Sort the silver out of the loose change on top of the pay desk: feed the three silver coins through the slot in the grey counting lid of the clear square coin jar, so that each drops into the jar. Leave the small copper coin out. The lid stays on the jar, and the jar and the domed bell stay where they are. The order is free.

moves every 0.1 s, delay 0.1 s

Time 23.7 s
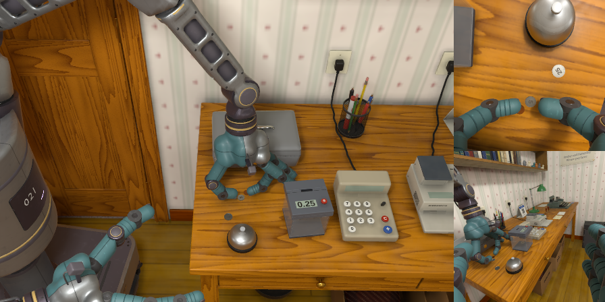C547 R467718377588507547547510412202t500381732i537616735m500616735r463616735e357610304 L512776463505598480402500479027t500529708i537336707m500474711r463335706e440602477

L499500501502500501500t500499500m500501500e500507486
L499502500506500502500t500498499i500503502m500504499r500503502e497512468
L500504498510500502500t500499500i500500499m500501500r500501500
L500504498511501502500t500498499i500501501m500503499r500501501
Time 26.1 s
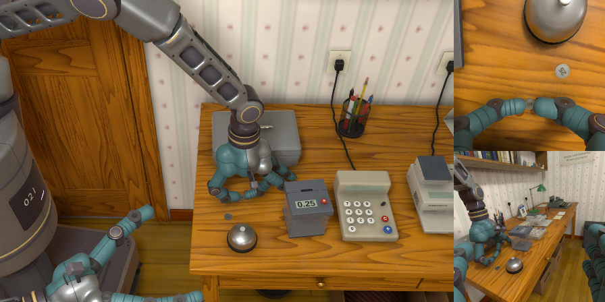C547 R467718377588507547547510412202t500381732i537616735m500616735r463616735e357610304 L512780463501600493402500480012t500522708i537340710m500482711r463337708e438608461

L499498500t500497498i500509508m500506497r500510508
L498494500i500507505m500505498r500510508
L497490500i500505504r500510508
L499485501i500505504r500510508
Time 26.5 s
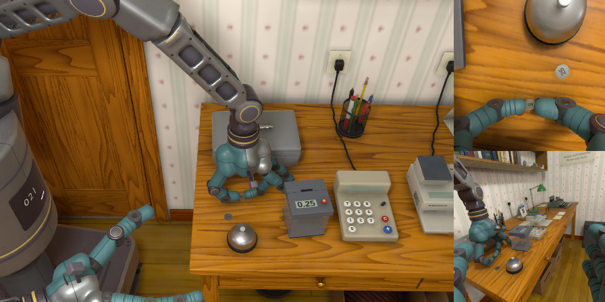C547 R467718377588507547547510412202t500381732i537616735m500616735r463616735e357610304 L512778463502600493402501480012t500522708i537351719m500482711r463347716e437606460

L501480503498500500500i500506504r500511507
L505474505494499498500i500502502r500510507
L508471508488499497500
L512469510484499496500i500503502r500508505
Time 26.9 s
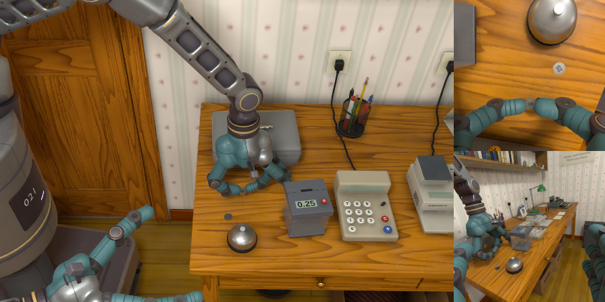C547 R467718376588507548547510412202t500381732i537616735m500616735r463616735e357610304 L514769464505599486402502479011t500522708i537355722m500483711r463358724e436599469

L516468511481499495500r500504502
L520467509479498494500e506489574
L523467508478499494500r500502501e506497572
L525469503478500495500r500503501e508507567
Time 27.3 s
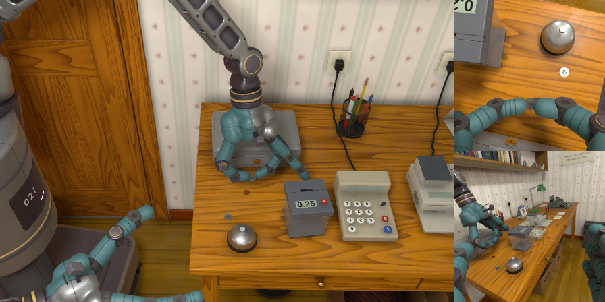C547 R467718377588507547547510412202t500381732i537616735m500616735r463616735e357610304 L521757466512592462403504477011t500522708i537359724m500483711r463363726e437592497

L528471499478500495500e510515560
L530475494478501495500r500503501
L531479490477502496500r500503501
L533484485477502496500
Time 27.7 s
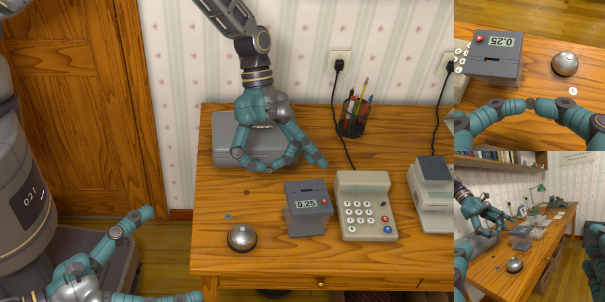C547 R467718377588508547547510412202t500381732i537616735m500616735r463616735e357610304 L533746463515577438402502479011t500522708i537359725m500483711r463368728e442599516

L533488482477502496500
L531492480477503496500
L529495480478503496500
L527499480479503496500
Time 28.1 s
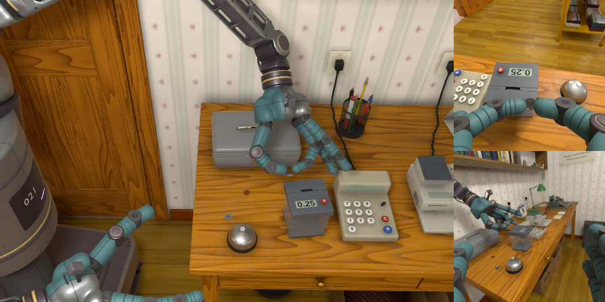C547 R467718377588508547546510412202t500381732i537616735m500616735r463616735e357609304 L546743454513556418401500484011t500522708i537359725m500483711r463369729e450620526

L523501482480502497500
L518504485483501497500
L512504490487500498500
L505501495
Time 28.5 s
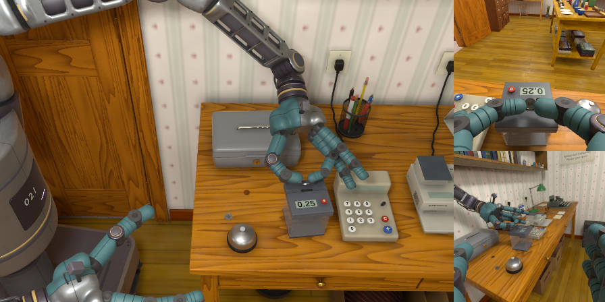C547 R467718377588508547546510412202t500381732i537616735m500616735r463616735e357609304 L554743447509537408401499490011t500522708i537359725m500483711r463369729e456643528

L501499499
hold
L499498500499498499500
hold
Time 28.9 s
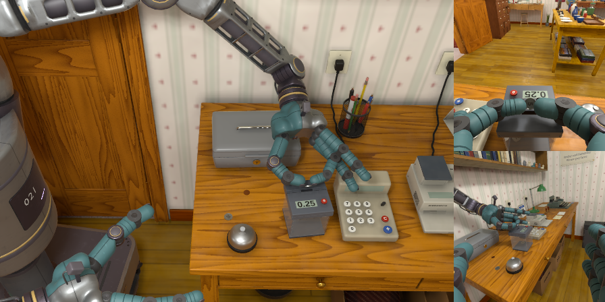C547 R467718377588507547547510412202t500381732i537616735m500616735r463616735e357610304 L554743447511534407401500488011t500522708i537359725m500483711r463369729e456644529

L499499501
hold
L499502501497501500500
L499505502494501499500
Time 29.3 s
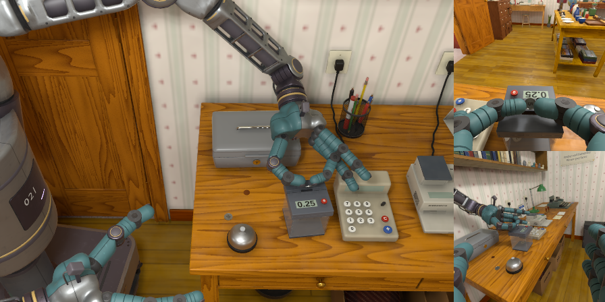C547 R467718377588507547547510412202t500381732i537616735m500616735r463616735e357610304 L554743447512533406401500488011t500522708i537359725m500483711r463369729e456645530

L499509503493500499500
L499506503494499499500
L498503501
L498502500
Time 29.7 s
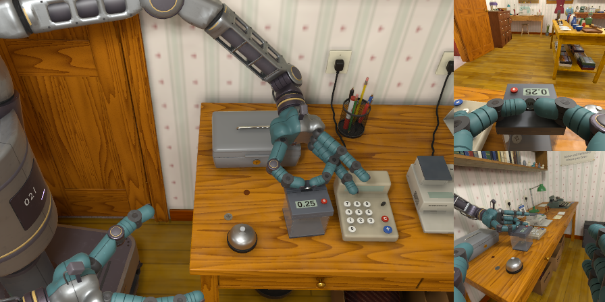C547 R467718377588508547547510412202t500381732i537616735m500616735r463616735e357610304 L554747447512526404401500488011t500522708i537359725m500483711r463369729e456654532

L499501500500500500500
hold
hold
hold
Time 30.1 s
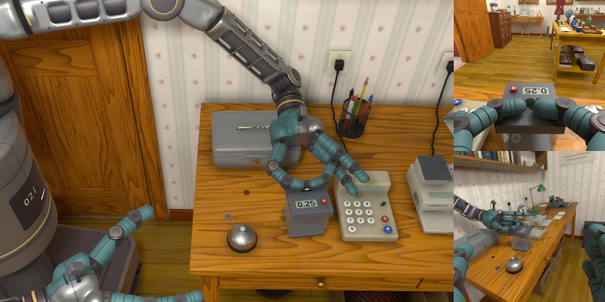C547 R467718377588507547547510412202t500381732i537616735m500616735r463616735e357610304 L554747447512526404401500488011t500522708i537359725m500483711r463369729e457655532

Lt500498499m500503499
L499498501501500500500t500499500m500501500
Lt500501500m500499500
Lt500502500m500498500
L499498500t500503500m500497500
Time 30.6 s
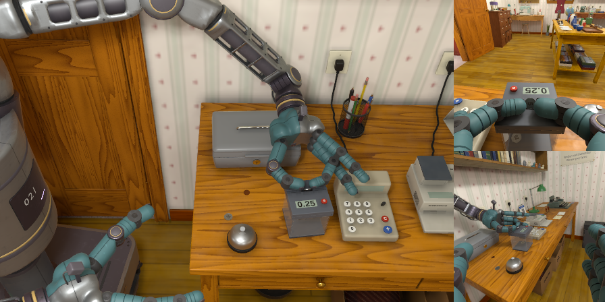C547 R467718377588507547547510412202t500381732i537616735m500616735r463616735e357610303 L554747447512527404401500488012t500523708i537359725m500482711r463369729e456654532

Lt500504500m500496500
Lt500508501i500492494m500493500r500488493
Lt500507500i500486489r500480488
Li500485489r500479487
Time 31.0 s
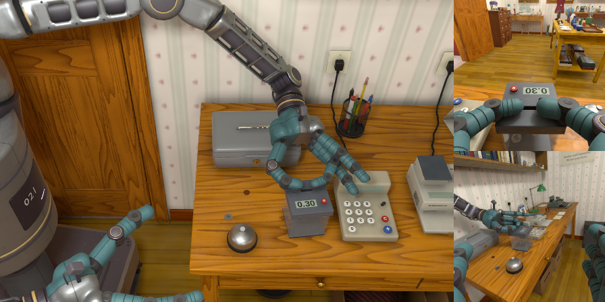C547 R467718377588507547547510412202t500381732i537616735m500616735r463616735e357610304 L554747447512527404401500488025t500529708i537353720m500476711r463359723e457654532

L498497500i500485488r500483489
Li500490492r500487490
Lt500499500i500493494r500490492
Lt500498500r500493494
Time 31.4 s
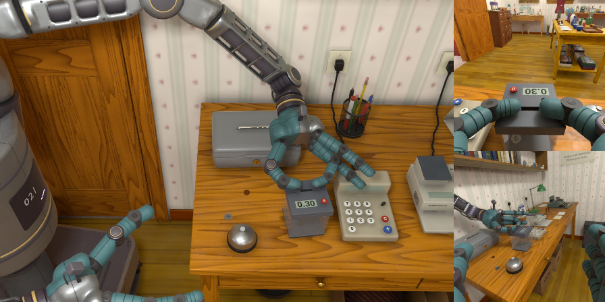C547 R467718377588507547547510412202t500381732i537616735m500616735r463616735e357610304 L554747447512527404401500488029t500531708i537338708m500474711r463340710e456653532

hold
hold
L499492501
L498485501e500491495
L493480502503498501500e497470497
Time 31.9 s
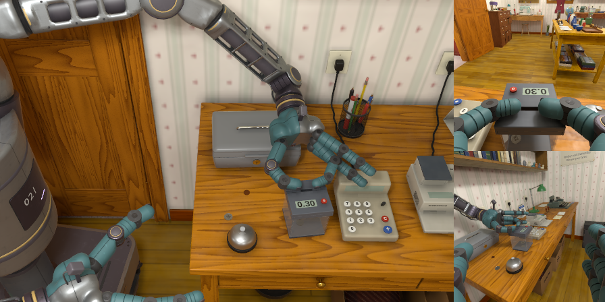C547 R467718377588507547547510412202t500381732i537616735m500616735r463616735e357610303 L554746447512527404401500488027t500529708i537336707m500474711r463336707e456651532

L486482503508496503500e494453499
L479484504512494505500e488439500
L473488506515494506500e484434494
L468492506516493507500e481434488
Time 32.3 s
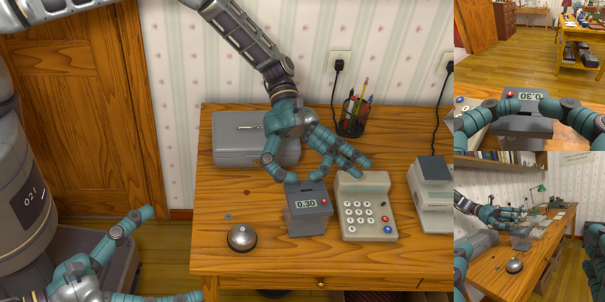C547 R467718377588507547547510412202t500381732i537616735m500616735r463616735e357610303 L548740448518537409402497480027t500529708i537336707m500474711r463336707e451626532

L466496506517493507500
L464501505518493508500
L463505505519493508500
L462511503519493509500
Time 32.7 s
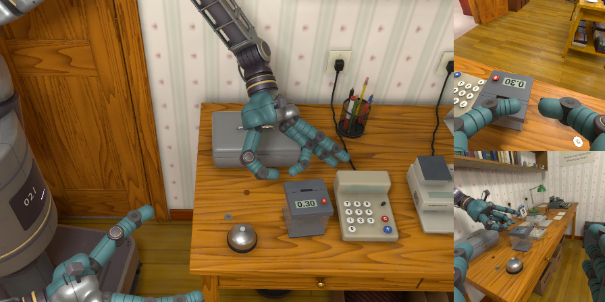C547 R467718377588507547547510412202t500381732i537616735m500616735r463616735e357610303 L535741451524558422406494466027t500529708i537336707m500474711r463336707e441601527

L463516501518494509500
L465522499518494509500
L468526497519494509500
L470528494519493509500e496488435
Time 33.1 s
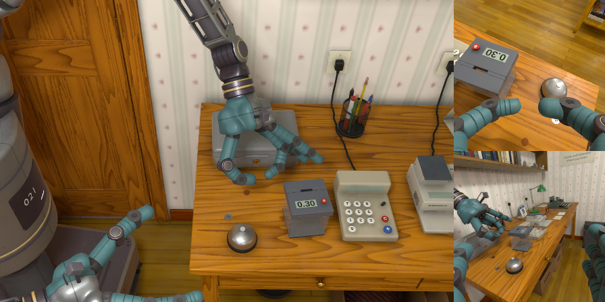C547 R467718377588507547547510412202t500381732i537616735m500616735r463616735e357610303 L520749452524577441412493454027t500529708i537336707m500474711r463336707e435590515

L473530492519493509500e498495424
L475532491519494510500e498503419
L478533491519494510500e498511416
L482531491519494509500e495518411
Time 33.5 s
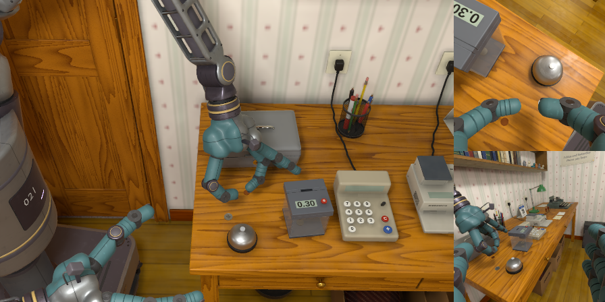C547 R467718376588507547546510412202t500381732i537616735m500616735r463616735e357610304 L509762450518591464418494443027t500529708i537336707m500474711r463336707e433589488

L485529491518494508500e491524406
L489525492515495506500e489528412
L492520493512497504500e490529428
L497511496508499502500e493520456
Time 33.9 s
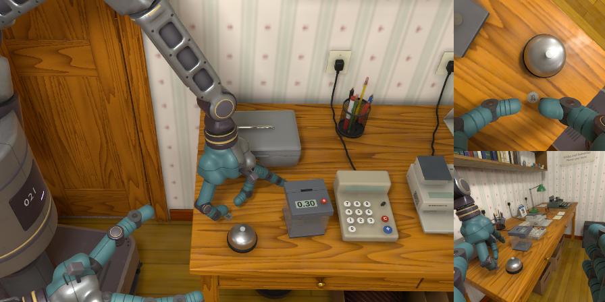C547 R467718376588507547546510412202t500381732i537616735m500616735r463616735e357610304 L503774448510598484424498435027t500529708i537336707m500474711r463336707e430597458

Le497512478
hold
hold
hold
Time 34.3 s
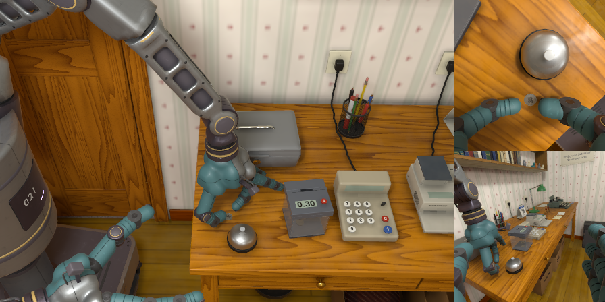C547 R467718377588507547546510412202t500381732i537616735m500616735r463616735e357610304 L502776447509599489424500435027t500529708i537336707m500474711r463336707e429599453

hold
hold
L500499502
hold
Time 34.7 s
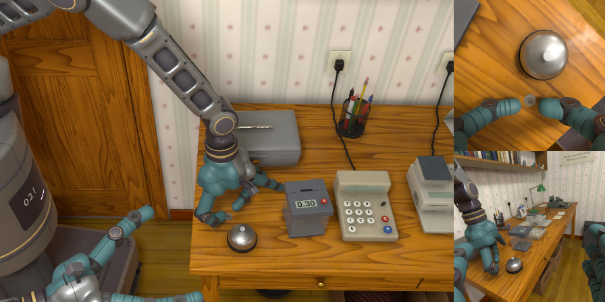C547 R467718376588507547547510412202t500381732i537616735m500616735r463616735e357610304 L503776447509599490424500435027t500529708i537336707m500474711r463336707e429599453

hold
hold
Lt500498500m500501500
L500501500503500503500t500499499i500502502m500503498r500502502
L500503499506500506500t500499500i500500499m500501500r500499500
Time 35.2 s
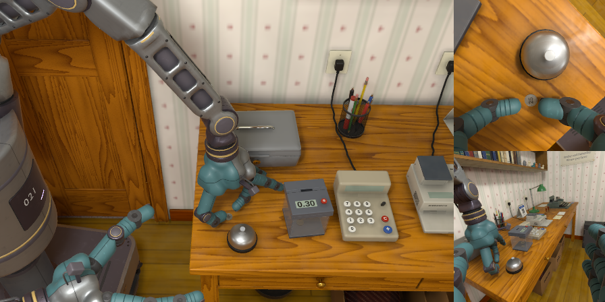C547 R467718377588507547547510412202t500381732i537616735m500616735r463616735e357610303 L503776447509599490424500435026t500528708i537336707m500474711r463336707e429600452

L501505497509500508500t500499500
L501505499508500506500i500499499
L500505501i500496496
L499505502i500496496
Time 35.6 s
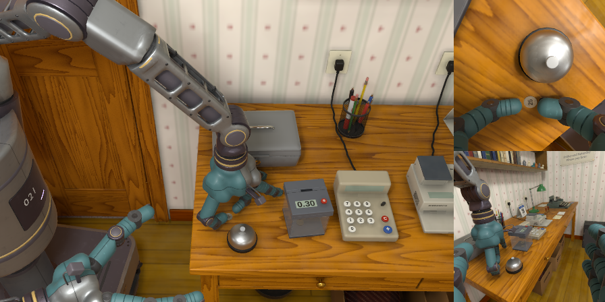C547 R467718376588507547547510412202t500381732i537616735m500616735r463616735e357610304 L503778447499600500425499434024t500528708i537341711m500475711r463336707e427610440

L499504502i500494494
R499498501 L499505500i500501500
L499498500i500499499
Li500498498
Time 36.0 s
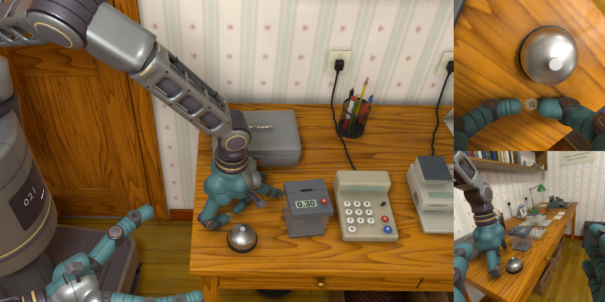C547 R467718376588507547546510412202t500381732i537616735m500616735r463616735e357610304 L503780447501600500424501435024t500527707i537342712m500475710r463336707e427610440

Li500493494
hold
L499499501i500492493
Li500495495
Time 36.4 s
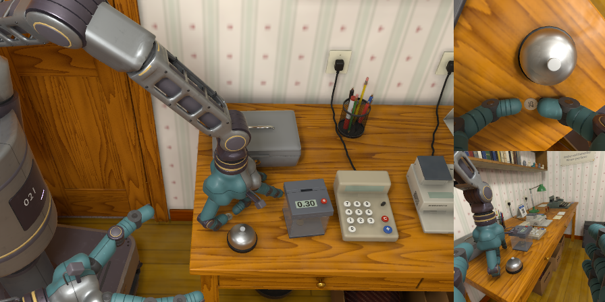C547 R467718376588507547547510412202t500381732i537616735m500616735r463616735e357610304 L503780447500600500424500435024t500527708i537338709m500475711r463336707e427610440

Lt500499500i500499498m500502500
Lt500495500m500505500
Li500498498m500505500
Lm500505500
